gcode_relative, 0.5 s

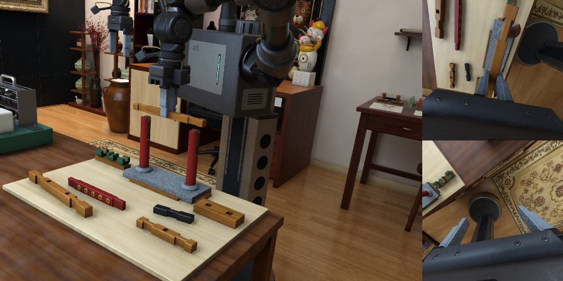R 357 -219 1096, 1 0 -100, -1 -100 0, 110. L 431 253 990, 0 1 -100, -95 -33 -1, 17. Camera 922 1043 1209, -60 -74 -30, -79 61 9

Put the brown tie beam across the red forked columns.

T2 G91 G1 X-11.2 Y-10.9 Z-7.2 A-0.2 B-0.3 C-0.4 S0.0
